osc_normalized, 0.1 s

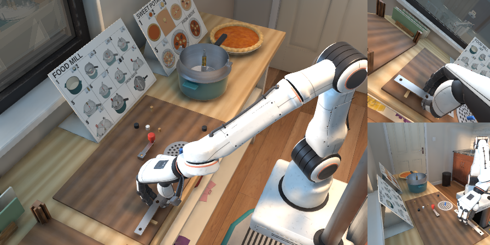R 449 331 32, 0 0 -100, 100 1 0, 18, tips 21 46 176, 34 85 178, 8 86 177, -14 57 86, -30 57 78. Camera 67 851 999, 34 -63 -70, -88 -47 -1

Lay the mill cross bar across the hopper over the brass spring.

[0.004, -0.017, 0.059, -0.001, 0.001, -0.007, 0.95, 0.000, 0.000, 0.000, 0.000, 0.000, 0.000, 0.000, 0.000, 0.000, 0.000, 0.000, 0.000, 0.000, 0.000, 0.000]
